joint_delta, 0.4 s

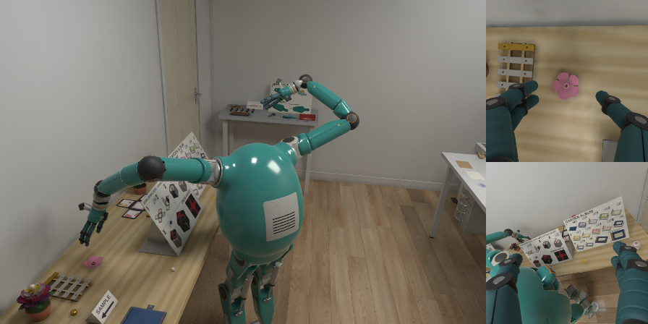R joints 94 132 -38 120 -13 66 -92, 273 -234 553, 43 76 -50, 66 -64 -40, 126, tips 0 -75 146, 12 74 147, -12 74 147. L joints 80 140 -108 109 -89 45 -56, 169 708 137, 14 31 -94, 73 -68 -12, 84, tips 0 51 146, 12 -50 147, -12 -49 147. Torso joints 469. Base. Camera -1230 850 1068, 77 -49 -42, -53 -85 1

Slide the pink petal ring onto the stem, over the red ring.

R502501503498501502501500t500500500i500500500m500500500 L484439411488401416644501t500500500i500500500m500500500 T499
